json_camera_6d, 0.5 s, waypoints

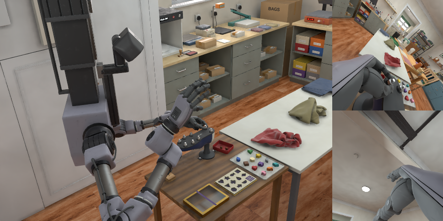R 123 -53 1198, 84 -38 40, -3 -76 -65, 96, tips 15 -12 123, 26 105 124, 5 106 125, -16 106 122, -40 102 103. L 232 101 2056, 73 50 -47, -62 22 -75, 5, tips 15 -32 124, 22 -60 126, 5 -44 67, -12 -42 59, -27 -39 53. Base. Camera 1232, -7 -89 -46
{"right": {"position": [0.123, -0.053, 1.198], "rotation": [-0.549, -0.530, 0.646, -0.031, -0.760, -0.649], "gripper": 0.096, "thumb": [0.015, -0.012, 0.123], "index": [0.026, 0.105, 0.124], "middle": [0.005, 0.106, 0.125], "ring": [-0.016, 0.106, 0.122], "little": [-0.040, 0.102, 0.103]}, "left": {"position": [0.232, 0.101, 2.056], "rotation": [0.274, -0.840, -0.468, -0.624, 0.216, -0.752], "gripper": 0.005, "thumb": [0.015, -0.032, 0.124], "index": [0.022, -0.060, 0.126], "middle": [0.005, -0.044, 0.067], "ring": [-0.012, -0.042, 0.059], "little": [-0.027, -0.039, 0.053]}, "base": [0.000, 0.000, 0.000]}

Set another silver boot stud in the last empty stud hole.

{"right": {"position": [0.123, -0.053, 1.198], "rotation": [-0.548, -0.532, 0.646, -0.031, -0.759, -0.651], "gripper": 0.096, "thumb": [0.015, -0.012, 0.123], "index": [0.026, 0.105, 0.124], "middle": [0.005, 0.106, 0.125], "ring": [-0.016, 0.106, 0.122], "little": [-0.040, 0.102, 0.103]}, "left": {"position": [0.234, 0.102, 2.057], "rotation": [0.262, -0.803, -0.536, -0.776, 0.154, -0.611], "gripper": 0.000, "thumb": [0.015, -0.036, 0.123], "index": [0.021, -0.054, 0.124], "middle": [0.005, -0.044, 0.067], "ring": [-0.012, -0.042, 0.058], "little": [-0.027, -0.039, 0.053]}, "base": [0.000, 0.000, 0.000]}
